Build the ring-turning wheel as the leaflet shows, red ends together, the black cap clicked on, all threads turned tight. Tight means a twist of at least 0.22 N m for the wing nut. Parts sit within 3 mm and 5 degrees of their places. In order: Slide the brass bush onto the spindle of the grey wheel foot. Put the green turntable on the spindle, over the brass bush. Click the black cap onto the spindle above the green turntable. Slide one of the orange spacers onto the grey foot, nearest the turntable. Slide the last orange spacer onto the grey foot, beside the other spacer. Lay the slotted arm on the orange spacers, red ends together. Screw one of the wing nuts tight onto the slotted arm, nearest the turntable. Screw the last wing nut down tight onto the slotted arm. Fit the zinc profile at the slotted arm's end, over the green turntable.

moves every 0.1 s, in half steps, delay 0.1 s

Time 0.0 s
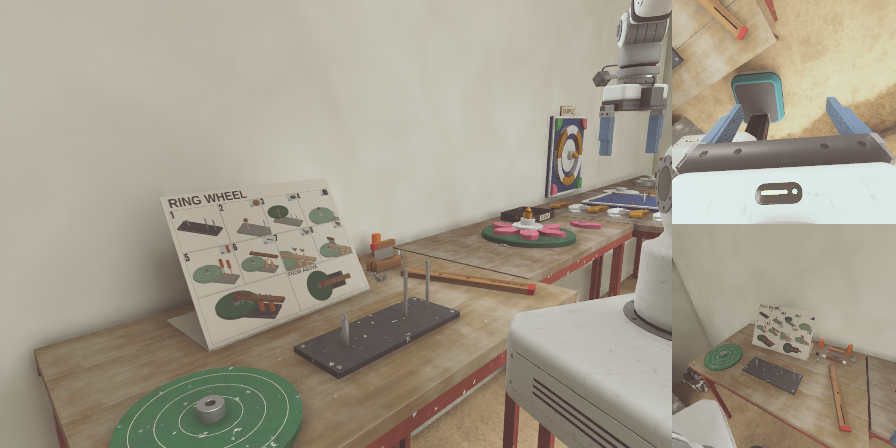C512 R646512468501600500596499528110e613417389

hold
B502500505
B507500518
R499500502 B513500538
B519501559
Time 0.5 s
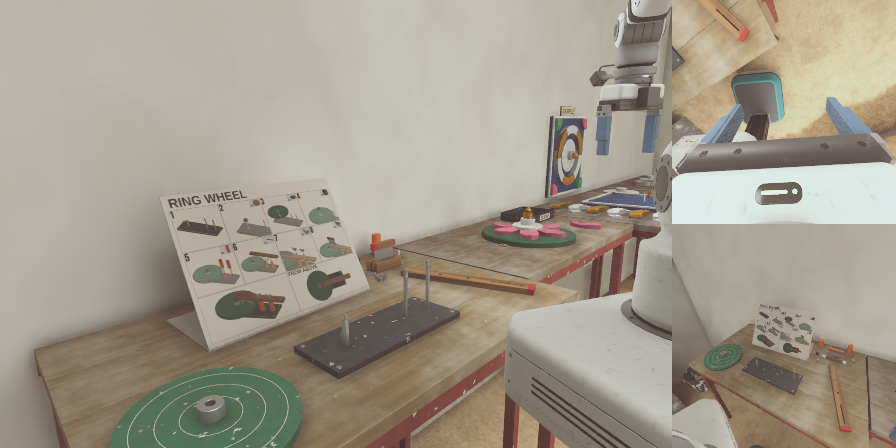C512 R642512471501600500595499531110e611417391

R496500502 B523501577
B525502588
B526503594
B524503591
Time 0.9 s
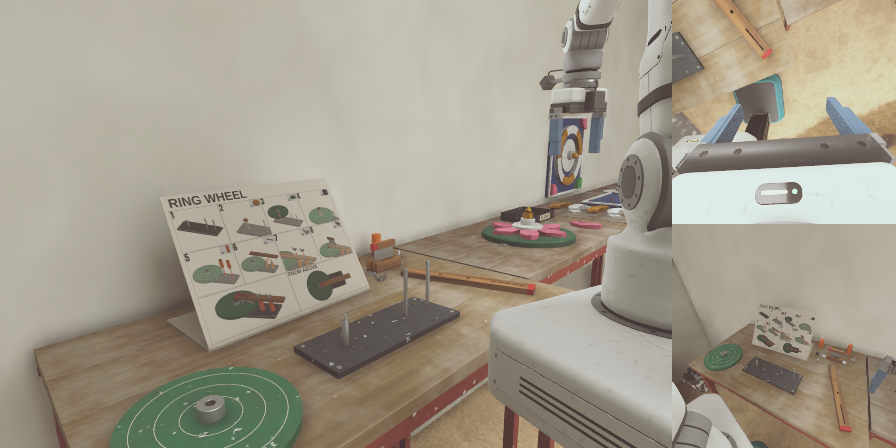C512 R619512484501600500589499545110e602417400

R500500500 B520504579
B513505561
R502500499 B506506538
R505500496
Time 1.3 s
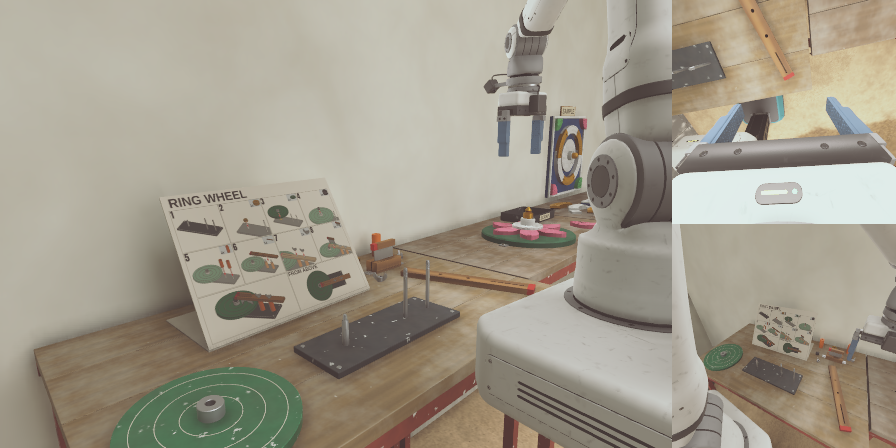C512 R599512492501600500582499558110e594417406

hold
R504498499
R503498500
hold
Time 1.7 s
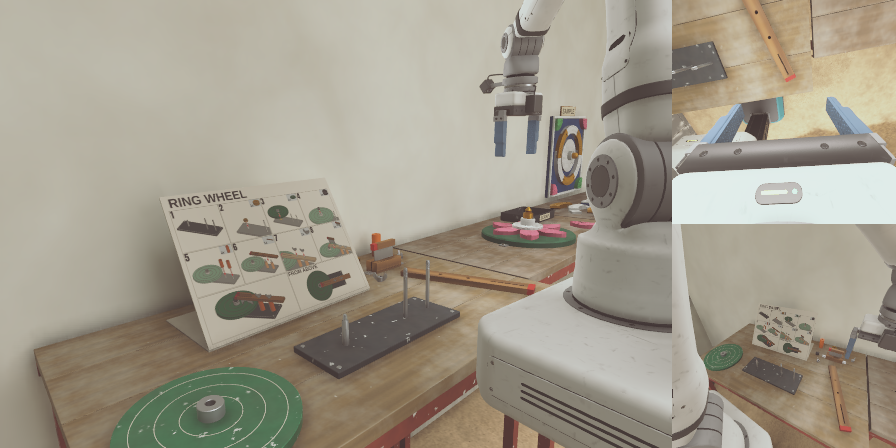C512 R600512492501600500581499558110e594417406

hold
R490488507500500500460 B500500500
R476478517500500500460
R451476538501498502460
R429482553501498502460
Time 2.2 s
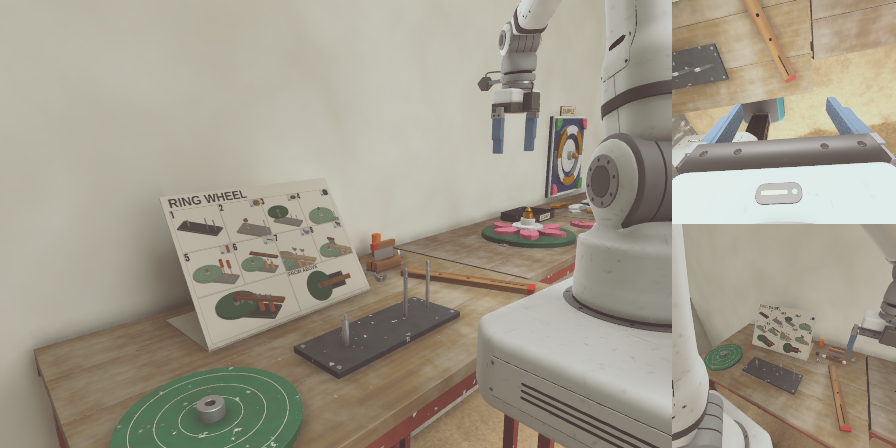C512 R596509494501600500581499558102e593418408

R411488568504498502460
R400494576504498502463
R395496577
R395498577502498503500
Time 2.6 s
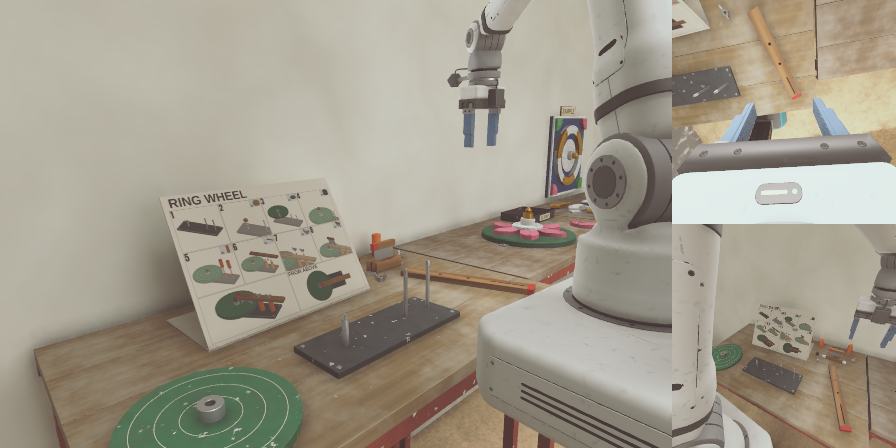C512 R581507506500600502580499559071e590421416

R394500578502498503500
R395502580502498503500
R396502579504498502500
R396502579505498504500
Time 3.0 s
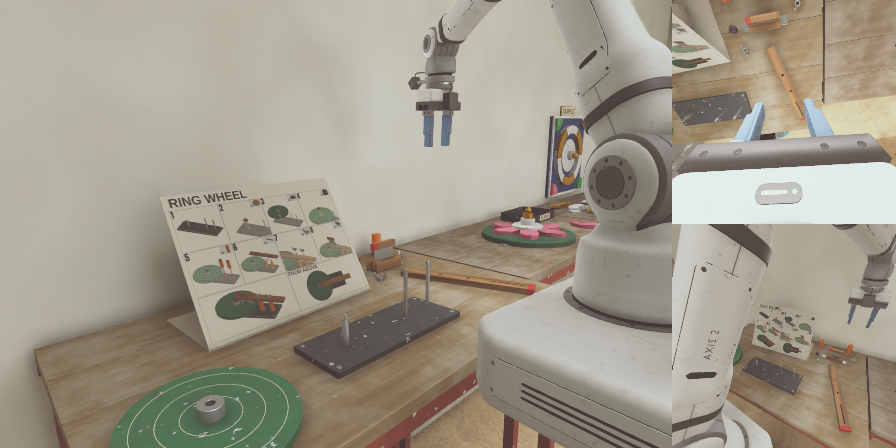C512 R557507523498600503580500560052e579431435

R397510576
R400524576502498503500
R405546573502496503500
R413564567
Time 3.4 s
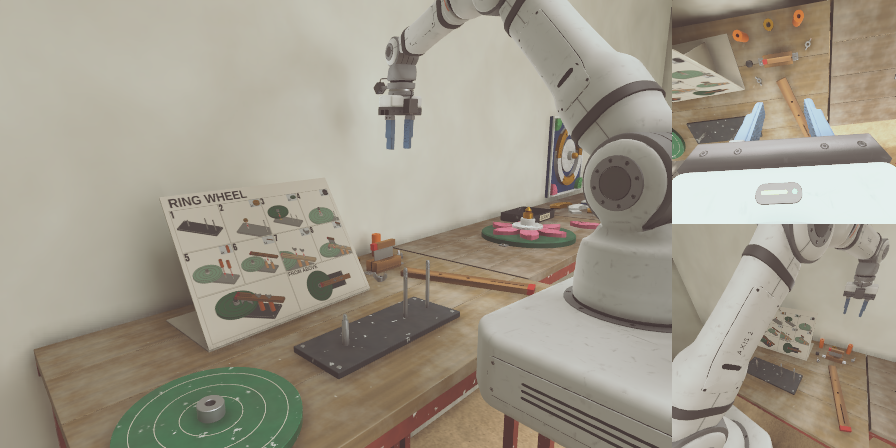C512 R536510539497600505579500562052e568447450

R426584555505498504500
R441602545505498504500
R457614533
R469622525502498503500
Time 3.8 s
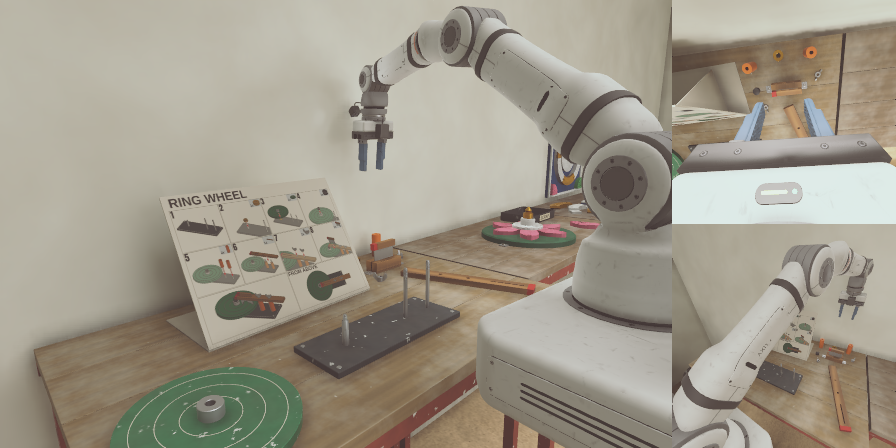C512 R522528549495600507578500563052e560463461

R477626519504498502500
R480626517505498504500
R480624514
R480624514502498503500
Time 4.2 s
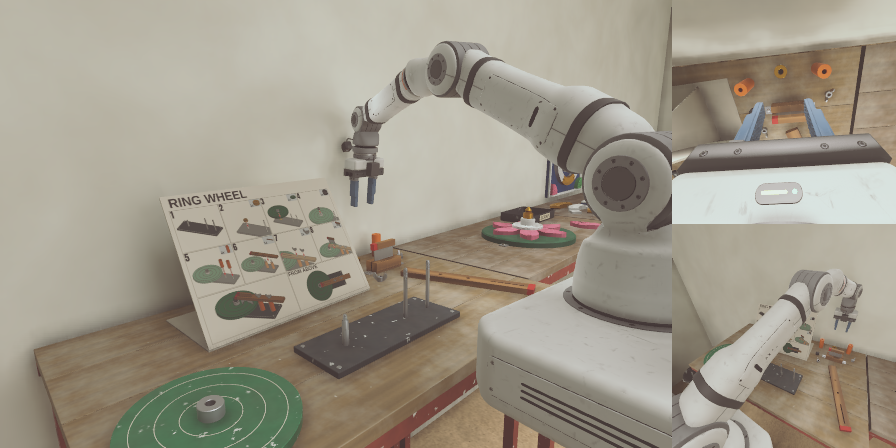C512 R516554553493599509577500564052e556475466

R483610514
R486592512504498502500
R489564508
R491544504
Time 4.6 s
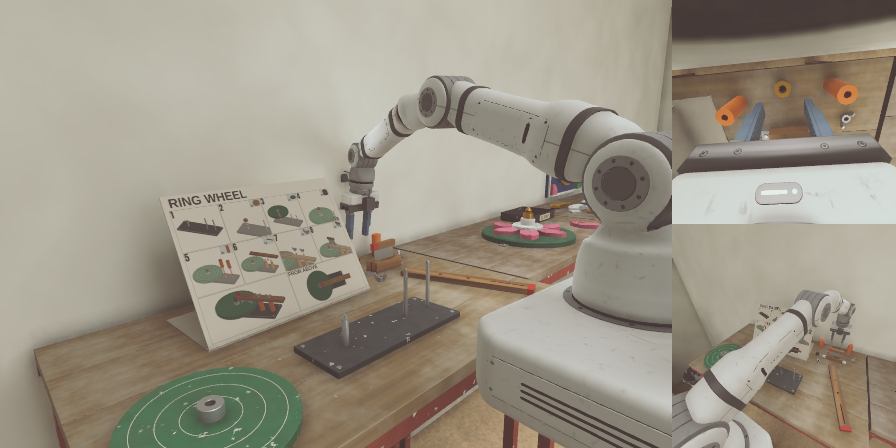C512 R513575556492599510576500565052e554488470

R495520503
hold
hold
hold
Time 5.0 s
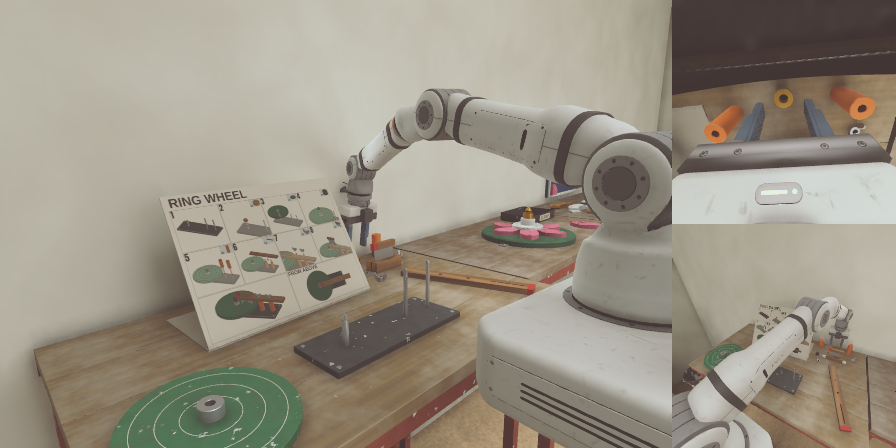C512 R512579557491599511576500565052e553490470

hold
R498512501
R497522502
R497532502
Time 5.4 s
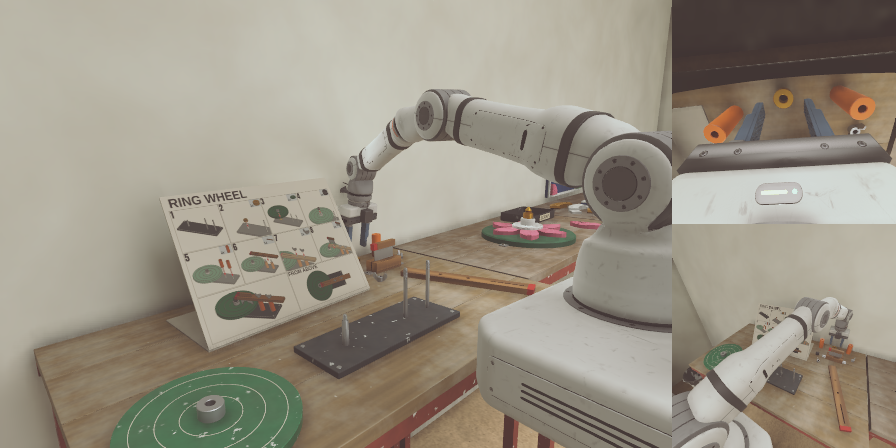C512 R512581557491599511576500565052e553492471

R497530502
R497526500501500502500
R499524498
R500520500
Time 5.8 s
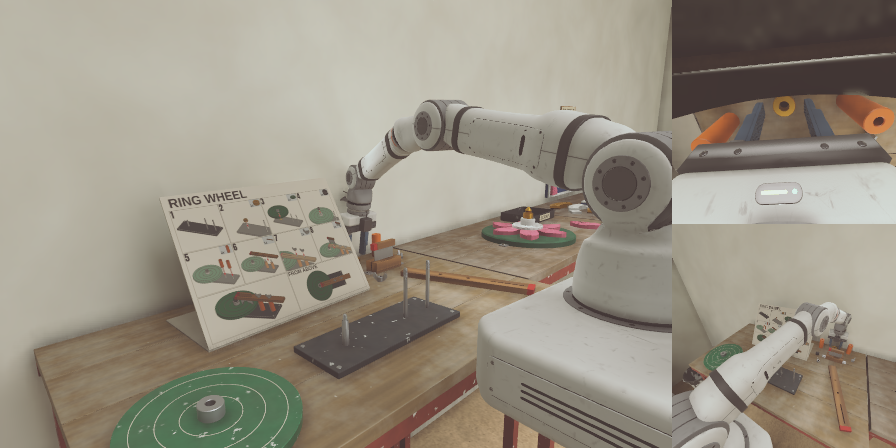C512 R511587557491599511576500565052e552496471

R500518500
R500510500
hold
hold
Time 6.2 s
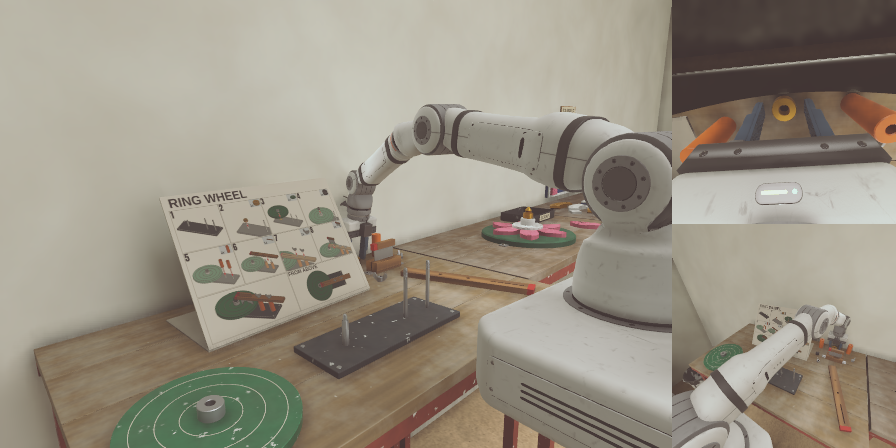C512 R511589557491599511576500565052e552497472

R500500500
hold
R500500500500500500460
R500498500500500500460
R500498500500500500460
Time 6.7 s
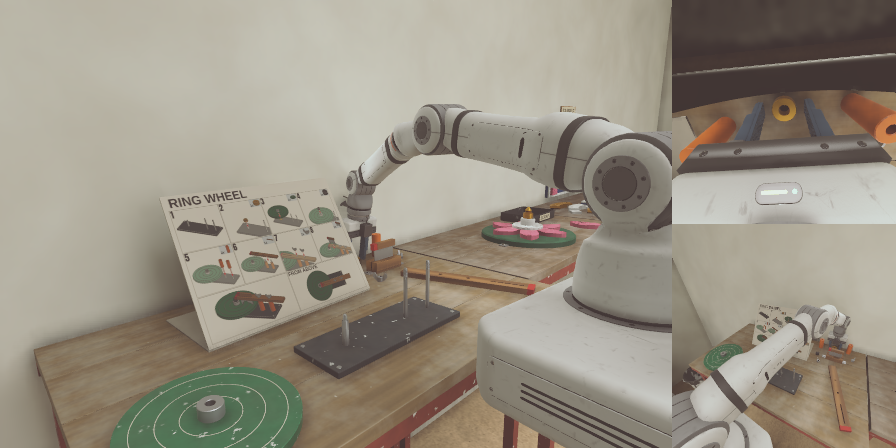C512 R511590557491599511576500565052e552498472

R500500500500500500460
R500500500500500500460
hold
hold
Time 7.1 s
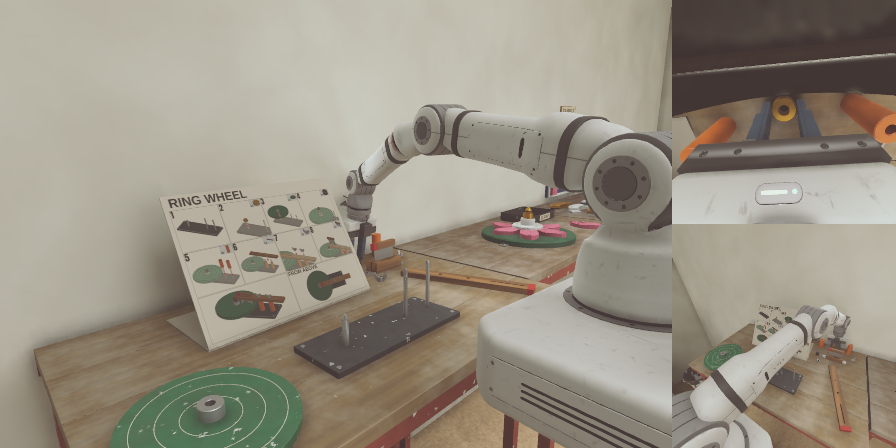C512 R511589557491599511576500565031e552498472

hold
R502492499
R502476499
R505452489500496500500
R512430472500490500500
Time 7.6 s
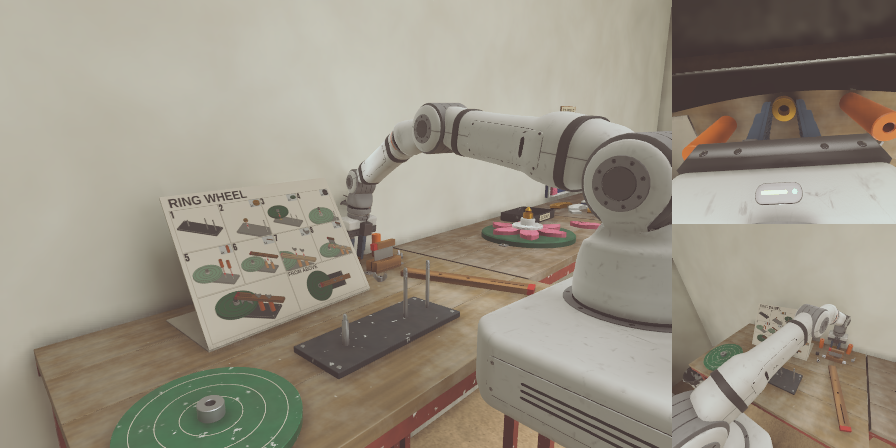C512 R511587557491599511576500565031e553494471

R522416448500484500500
R531414426500476500500
R535414414500468500500
R537416410499464498500
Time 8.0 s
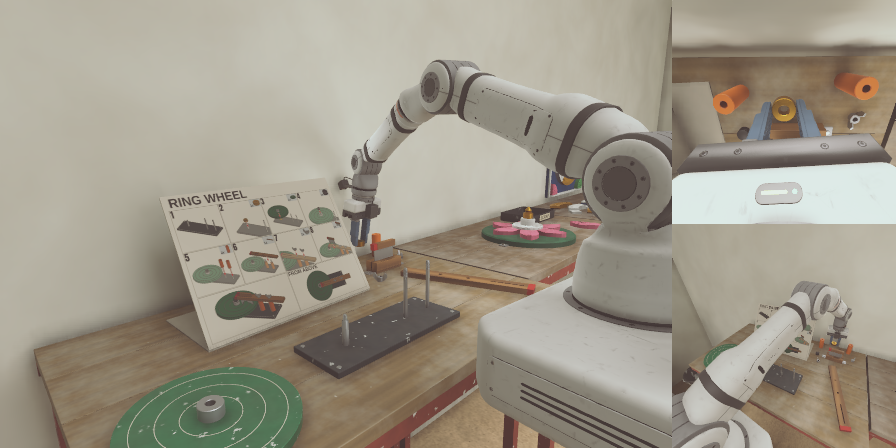C512 R516571546489599510566500575031e557468462

R534418407497462500500
R531424402497462500500
R525434397500462500500
R516444388500460500500
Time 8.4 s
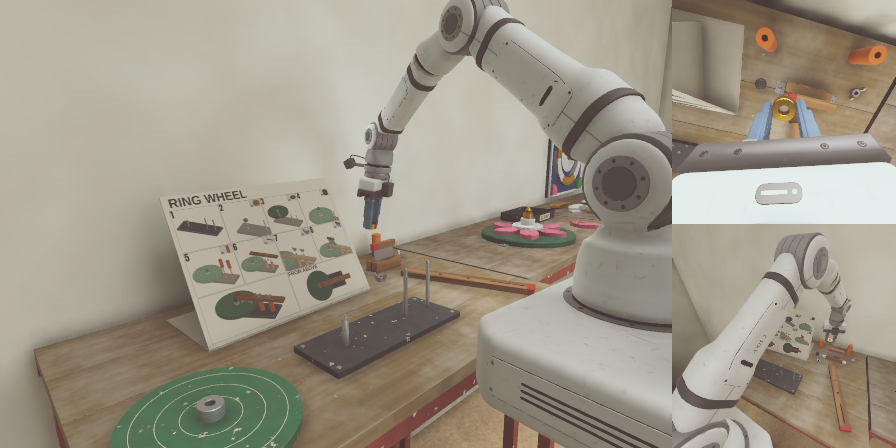C512 R523555527487599507545500589031e563446448

R506460381499460498500
R495474376497462500500
R487490374497462500500
R477502374500462500500
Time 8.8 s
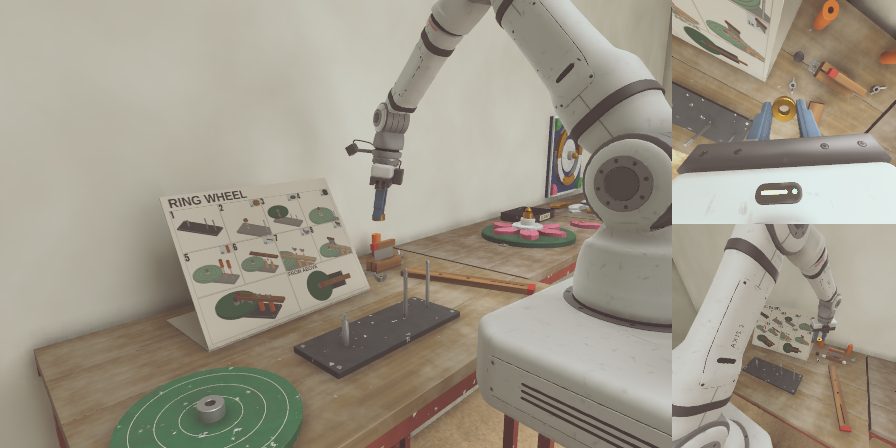C512 R523548503486599503519500598031e566433433

R471512376500462500500
R467518378500462500500
R467522381497462500500
R467524381497462500500
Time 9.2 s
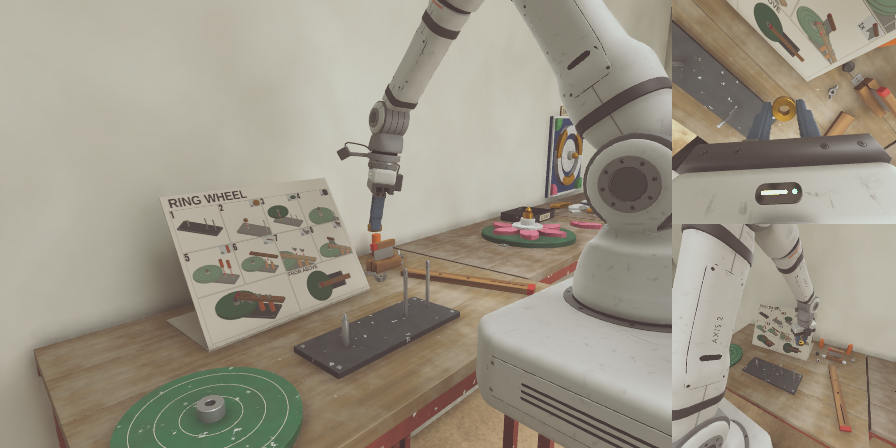C512 R517551478486599500492499600031e564428422

R466524379500462500500
R466524379500462500500
R467522381500462500500
R468524383498462501500
